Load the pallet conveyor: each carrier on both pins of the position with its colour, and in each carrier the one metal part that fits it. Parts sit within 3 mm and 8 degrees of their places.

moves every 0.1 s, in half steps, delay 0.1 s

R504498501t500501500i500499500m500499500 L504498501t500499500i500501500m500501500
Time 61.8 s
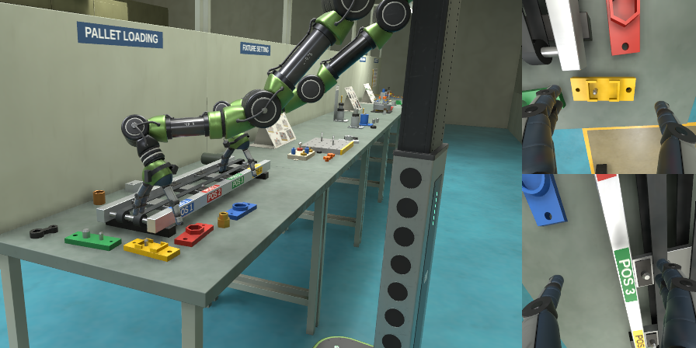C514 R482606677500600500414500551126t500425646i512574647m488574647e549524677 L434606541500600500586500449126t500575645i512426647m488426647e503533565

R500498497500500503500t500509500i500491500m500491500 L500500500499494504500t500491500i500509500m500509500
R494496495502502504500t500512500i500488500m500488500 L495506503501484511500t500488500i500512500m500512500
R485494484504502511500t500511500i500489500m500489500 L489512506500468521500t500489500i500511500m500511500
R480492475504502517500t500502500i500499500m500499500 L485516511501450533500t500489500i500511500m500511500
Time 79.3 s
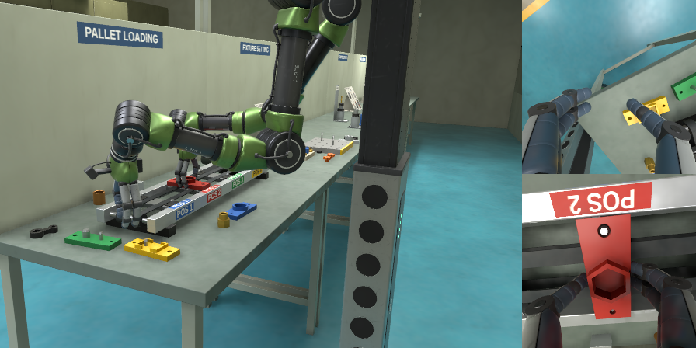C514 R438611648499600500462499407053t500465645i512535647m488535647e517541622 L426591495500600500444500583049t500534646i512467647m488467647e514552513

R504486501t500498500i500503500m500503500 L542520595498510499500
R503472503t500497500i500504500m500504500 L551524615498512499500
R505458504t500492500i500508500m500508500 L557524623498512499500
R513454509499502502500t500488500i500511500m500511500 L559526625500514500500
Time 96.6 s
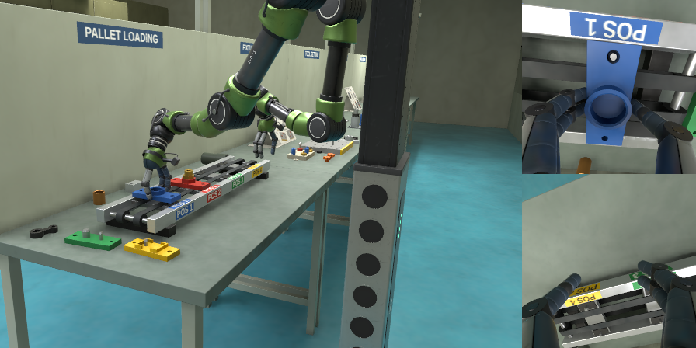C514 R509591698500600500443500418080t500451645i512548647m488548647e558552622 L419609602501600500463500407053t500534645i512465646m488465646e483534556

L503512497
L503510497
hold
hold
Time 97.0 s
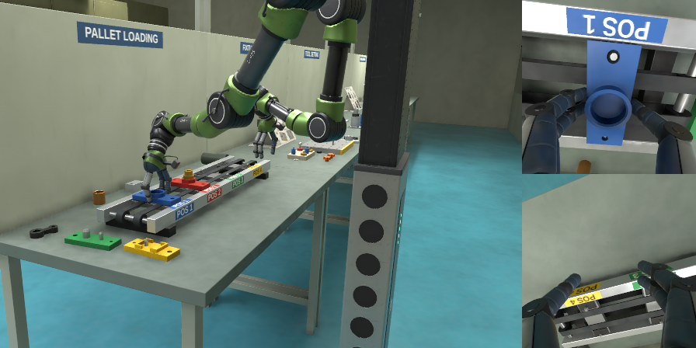C514 R509591698500600500443500418080t500451645i512548647m488548647e558552622 L419611602501600500462501407053t500534645i512465646m488465646e482534556

hold
Lt500491499i500508499m500507499
L503496497t500501500i500501500m500501500
L503494497t500502500i500499500m500499500
L501488496t500502500i500497500m500497500
L500472497t500503500i500496500m500496500
L501458496t500508500i500492500m500492500
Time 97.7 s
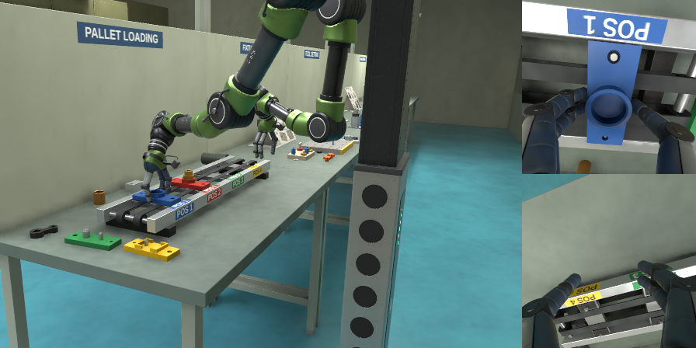C514 R509591698500600500443500418080t500451645i512548647m488548647e558552622 L419611602501600500462501407056t500537645i512463647m488463646e482534556

L503452484t500513500i500489500m500489500
L505452467
L509452431500502500500
L514454396
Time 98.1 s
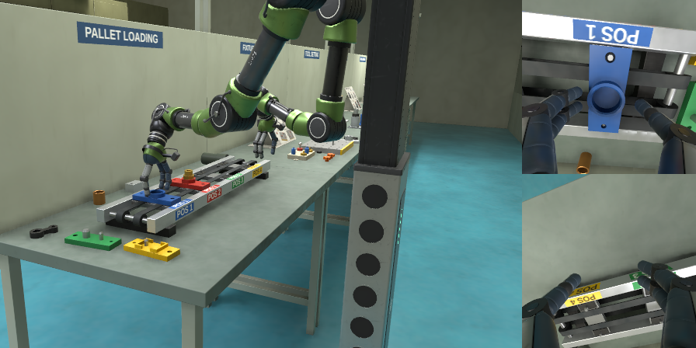C514 R509591698500600500443500418080t500451645i512548647m488548647e558552622 L419604600501600500463501407078t500548645i512453647m488453646e484536553

L520470364501504498500
L524488347
L527510341500504500500
L530522340499504502500
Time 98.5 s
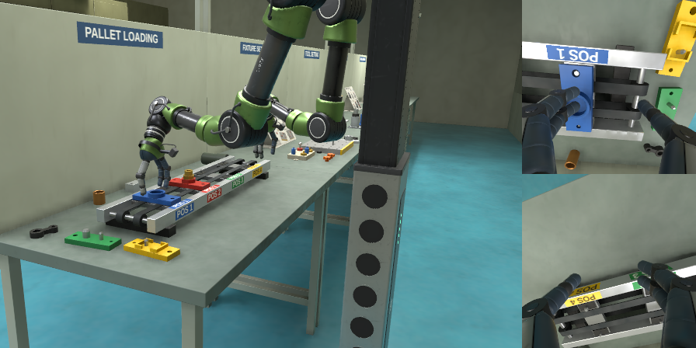C514 R509591698500600500443500418080t500451645i512548647m488548647e558552622 L421598584501600501461501408082t500550645i512451647m488451646e493545539

L533532343499504502500
L533540349499504502500
L531556363496504502500
L527570386
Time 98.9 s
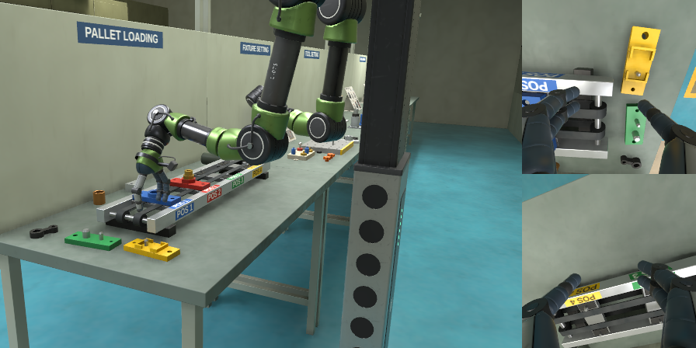C514 R509591698500600500443500418080t500451645i512548647m488548647e558552622 L425602558501600502459502409082t500550645i512451647m488451646e506551524

L520574422
L512566455499502502500
L506542481
hold
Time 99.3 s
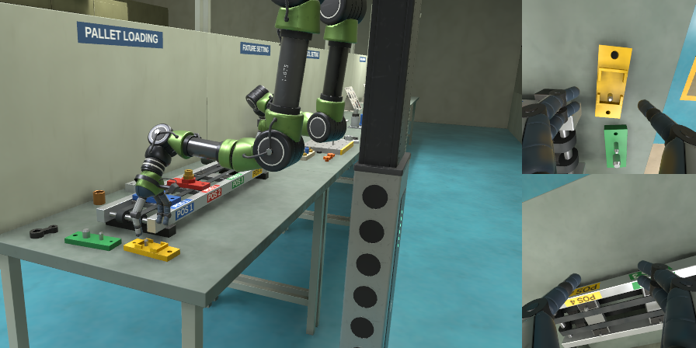C514 R509591698500600500443500418080t500451645i512548647m488548647e558552622 L429614539500600500458500409082t500550645i512451647m488451646e514552518

L501506498
hold
hold
hold
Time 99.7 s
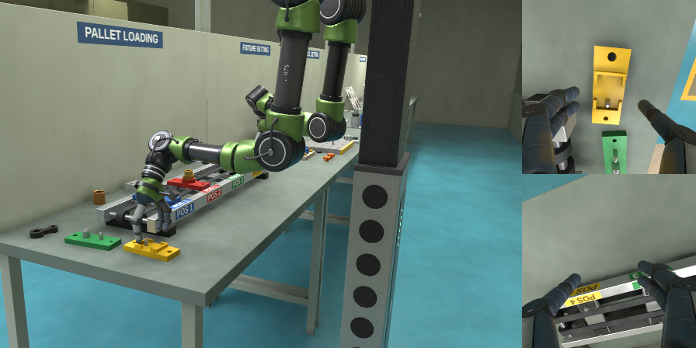C514 R509591698500600500443500418080t500451645i512548647m488548647e558552622 L430617539500600500457500410082t500550645i512451647m488451646e515552517

L500516500t500494500i500505500m500506500
L500536500
L502548501t500494500i500505500
L503550500t500494500i500505500m500505500
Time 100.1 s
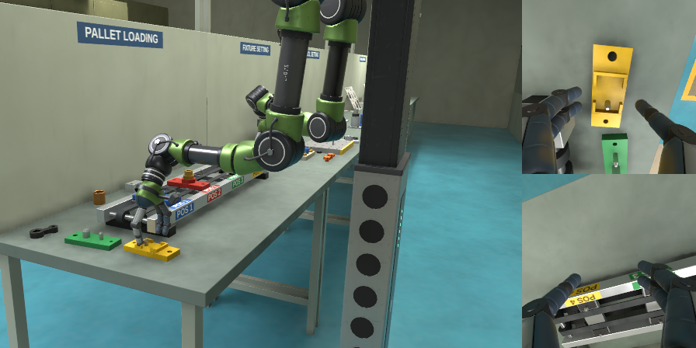C514 R509591698500600500443500418080t500451645i512548647m488548647e558552622 L429619539500600500457500410075t500546645i512454647m488455646e515552518

L503542500t500494500i500505500m500505500
L503534497i500505500m500505500
L501520498t500495500i500505500m500505500
Lt500495500i500505500m500505500
